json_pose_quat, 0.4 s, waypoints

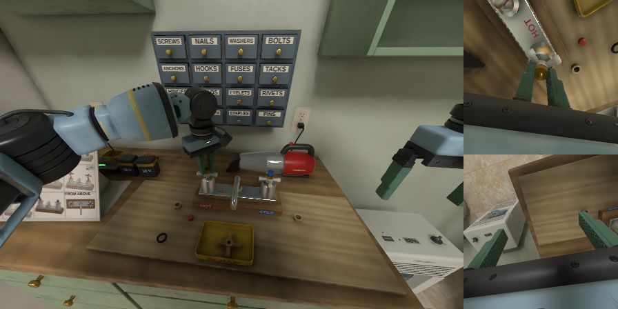R 425 -302 245, -1 0 -100, 0 100 0, 110. L 573 141 147, 1 1 -100, -72 70 0, 20. Base. Head 7 32. Camera 189 11 454, 84 11 -54, 12 -99 0
{"right": {"position": [0.425, -0.302, 0.245], "rotation": [0.003, 0.001, -1.000, -0.001], "gripper": 0.110}, "left": {"position": [0.573, 0.141, 0.147], "rotation": [0.005, -0.390, 0.921, 0.003], "gripper": 0.020}, "base": [0.000, 0.000, 0.000], "head": [0.125, 0.567]}

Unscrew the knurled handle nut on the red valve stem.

{"right": {"position": [0.425, -0.302, 0.244], "rotation": [-0.001, 0.001, -1.000, 0.002]}, "left": {"position": [0.573, 0.142, 0.147], "rotation": [0.005, -0.749, 0.662, 0.002], "gripper": 0.000}, "head": [0.126, 0.566]}
